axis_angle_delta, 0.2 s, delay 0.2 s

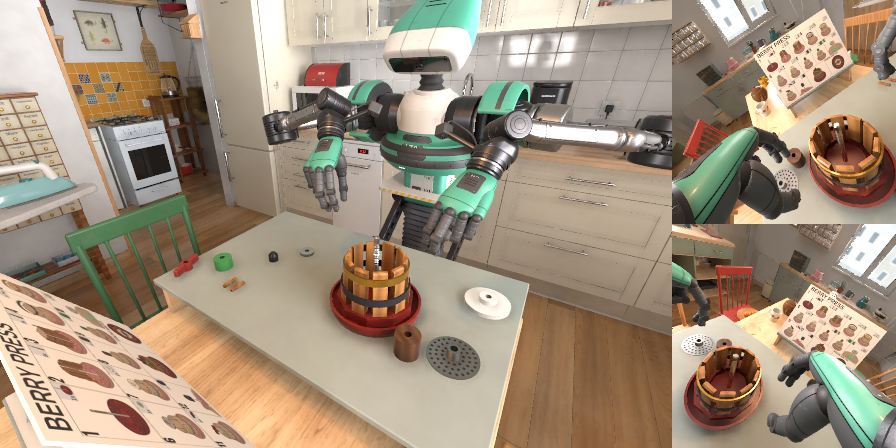R 461 4 327, -3 20 -98, 96 26 2, 45, tips 15 17 124, 24 77 125, 6 77 125, -10 40 66, -21 39 59. L 445 234 300, 3 -16 -99, -100 1 -3, 45, tips 15 -17 124, 24 -77 125, 6 -77 125, -10 -41 66, -21 -39 59. Base. Camera 947 419 595, -67 -58 -45, -65 76 -3

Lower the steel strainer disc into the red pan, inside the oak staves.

right position: -0.1 0.3 0.1; rotation: -0.92 -0.38 0.00 0.2; gripper: 4.6; thumb: 0.0 0.0 0.0; index: 0.0 0.0 0.0; middle: 0.0 0.0 0.1; ring: 0.0 0.0 0.0; little: 0.0 0.0 0.0
left position: -0.1 0.3 0.0; rotation: -0.87 -0.49 0.04 0.3; gripper: 4.5; thumb: 0.0 0.0 0.0; index: 0.0 0.0 0.0; middle: 0.0 0.0 0.0; ring: 0.0 0.0 0.0; little: 0.1 0.0 -0.1
base: -1.5 2.2 10.9
